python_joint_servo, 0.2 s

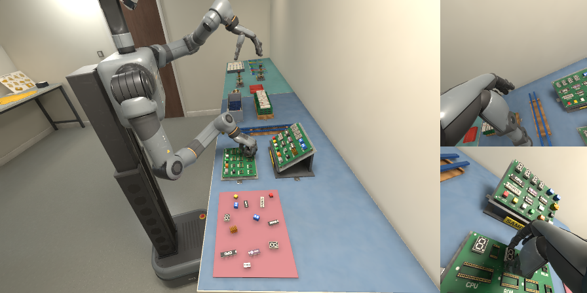R joints 2 13 -46 100 -26 -85 80, 471 -87 889, 0 1 -100, 86 -51 0, 12, tips 16 26 123, 25 65 125, 6 45 64, -13 42 57. L joints 74 60 -45 123 65 -98 71, 551 95 1322, 0 0 -100, -100 0 0, 96, tips 17 13 122, 29 -106 123, 6 -107 125, -18 -107 121. Torso joints 803. Base. Camera 221 -877 1509, 11 82 -56, 97 -22 -12
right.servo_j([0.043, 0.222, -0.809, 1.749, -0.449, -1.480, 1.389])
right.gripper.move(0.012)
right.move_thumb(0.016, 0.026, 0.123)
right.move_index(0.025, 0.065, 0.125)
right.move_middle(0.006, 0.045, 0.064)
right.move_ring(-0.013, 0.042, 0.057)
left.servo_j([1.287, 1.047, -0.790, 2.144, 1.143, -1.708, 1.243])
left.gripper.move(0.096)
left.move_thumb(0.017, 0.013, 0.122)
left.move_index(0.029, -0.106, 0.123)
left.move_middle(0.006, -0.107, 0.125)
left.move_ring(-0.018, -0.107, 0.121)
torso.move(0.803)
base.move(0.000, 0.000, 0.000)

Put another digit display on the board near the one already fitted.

right.gripper.move(0.000)
right.move_thumb(0.017, 0.029, 0.123)
right.move_index(0.025, 0.063, 0.125)
right.move_middle(0.006, 0.045, 0.063)
right.move_ring(-0.013, 0.043, 0.057)
left.servo_j([1.288, 1.047, -0.791, 2.143, 1.143, -1.708, 1.243])
base.move(0.000, 0.000, 0.001)
